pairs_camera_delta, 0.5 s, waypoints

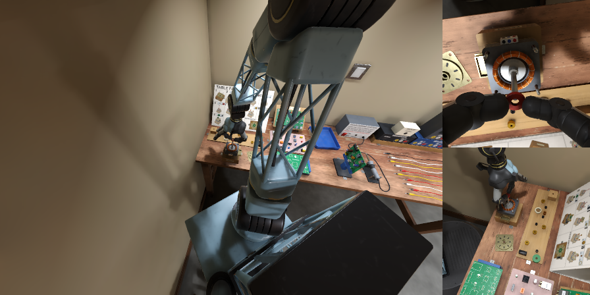R 68 -48 874, -2 53 85, -93 -33 18, 12, tips 0 -20 158, 30 101 174, 0 16 161, -30 107 171. Base. Camera 836, 0 -60 -80

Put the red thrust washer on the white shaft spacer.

position x=+0 y=+4 z=+6 rotation rx=+0.1 ry=+0.0 rz=+0.0 grip=-12 thumb thumb_x=+0 thumb_y=+4 thumb_z=-2 index index_x=+0 index_y=+0 index_z=+0 middle middle_x=+0 middle_y=-5 middle_z=-3 ring ring_x=+0 ring_y=+5 ring_z=-3 | base forward=+0 left=+0 turn_left=+0.0
